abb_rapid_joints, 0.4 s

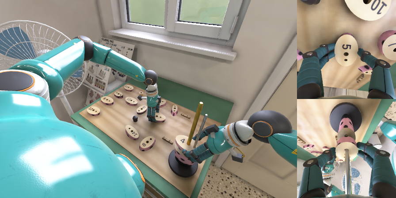R joints 85 63 -62 118 -81 60 57, 410 -41 139, -11 55 -83, -98 -19 0, 50, tips 0 -33 145, 12 32 147, -12 35 147. L joints 98 69 -93 101 -90 56 76, 513 225 25, 6 -13 -99, 92 40 0, 53, tips 0 35 145, 12 -34 147, -12 -36 147. Torso joints 410. Base. Camera 118 -119 564, 55 55 -63, 71 -71 -1
T_ROB_R: MoveAbsJ [84.7,63.5,-62.1,118.2,-80.8,60.2,57.2], vmax, fine, tool0;
T_ROB_R: g_MoveTo 49.8;
T_ROB_R: Set_thumb [0.0,-33.5,145.1];
T_ROB_R: Set_index [11.5,32.0,146.6];
T_ROB_R: Set_middle [-11.5,34.8,146.6];
T_ROB_L: MoveAbsJ [97.6,69.3,-93.4,100.8,-90.3,56.0,76.3], vmax, fine, tool0;
T_ROB_L: g_MoveTo 52.5;
T_ROB_L: Set_thumb [0.0,35.0,145.3];
T_ROB_L: Set_index [11.5,-33.6,146.8];
T_ROB_L: Set_middle [-11.5,-35.6,146.5];
Set_torso [410.5];
Set_base [0.0,0.0,0.0];

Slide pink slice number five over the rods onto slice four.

T_ROB_R: MoveAbsJ [82.4,62.4,-63.5,117.3,-83.6,58.4,56.3], vmax, fine, tool0;
T_ROB_R: g_MoveTo 53.6;
T_ROB_R: Set_thumb [0.0,-36.0,145.3];
T_ROB_R: Set_index [11.5,34.1,146.6];
T_ROB_R: Set_middle [-11.5,37.0,146.6];
T_ROB_L: g_MoveTo 37.9;
T_ROB_L: Set_thumb [0.0,25.3,143.5];
T_ROB_L: Set_index [11.5,-25.8,145.8];
T_ROB_L: Set_middle [-11.5,-27.7,145.5];
Set_base [0.1,0.0,0.0];
